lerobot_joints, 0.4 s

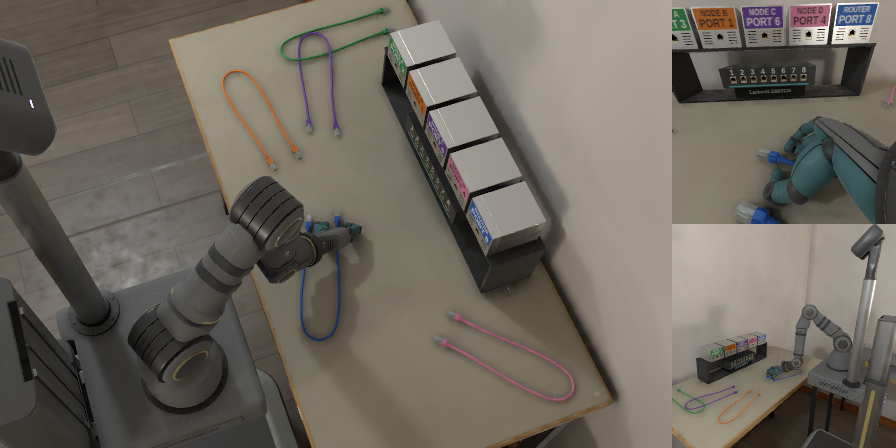R joints -21 45 10 134 12 -56 51, 425 230 801, 28 67 -69, 92 -38 0, 16, tips 14 19 90, 14 59 91, 5 36 62. Torso joints 547. Base. Camera 123 -491 2351, 17 42 -89, 94 -35 2
{"j1.pos": -20.9, "j2.pos": 45.0, "j3.pos": 10.4, "j4.pos": 133.5, "j5.pos": 12.1, "j6.pos": -55.7, "j7.pos": 50.9, "grip.pos": 20, "thumb_x.pos": 13.6, "thumb_y.pos": 19.0, "thumb_z.pos": 90.1, "index_x.pos": 14.0, "index_y.pos": 59.3, "index_z.pos": 91.2, "middle_x.pos": 4.9, "middle_y.pos": 36.1, "middle_z.pos": 62.4, "t1.pos": 547.1, "forward.pos": 0.0, "left.pos": 0.0, "turn_left.pos": 0.0}

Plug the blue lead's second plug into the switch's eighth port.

{"j1.pos": -20.9, "j2.pos": 46.1, "j3.pos": 10.3, "j4.pos": 132.9, "j5.pos": 11.9, "j6.pos": -56.0, "j7.pos": 51.0, "grip.pos": 20, "thumb_x.pos": 13.5, "thumb_y.pos": 18.8, "thumb_z.pos": 90.1, "index_x.pos": 13.8, "index_y.pos": 59.4, "index_z.pos": 91.1, "middle_x.pos": 4.8, "middle_y.pos": 36.1, "middle_z.pos": 62.6, "t1.pos": 547.0, "forward.pos": -0.1, "left.pos": 0.0, "turn_left.pos": 0.0}
